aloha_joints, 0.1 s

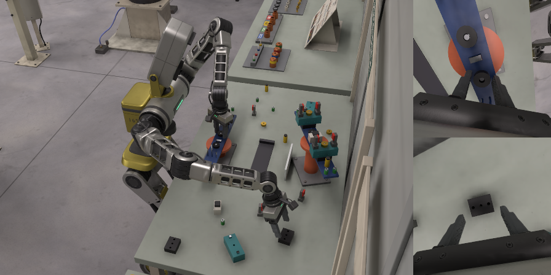R joints 105 40 -121 55 -75 64 23, 629 -377 912, 29 -5 -95, -17 -98 0, 72. L joints 145 10 -126 125 -46 49 139, 283 33 951, 0 0 -100, -86 51 0, 41. Torso joints 347. Base. Camera 743 -1414 2206, -26 72 -64, 95 30 -5
[2.533, 0.168, -2.199, 2.186, -0.795, 0.859, 2.435, 0.38, 1.835, 0.695, -2.104, 0.963, -1.313, 1.117, 0.393, 0.65, 0.347, 0.000, 0.000, 0.000]

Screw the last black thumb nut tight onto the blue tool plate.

[2.488, 0.200, -2.164, 2.185, -0.851, 0.899, 2.261, 0.01, 1.835, 0.693, -2.104, 0.961, -1.313, 1.118, 0.393, 0.65, 0.347, 0.000, 0.000, 0.000]
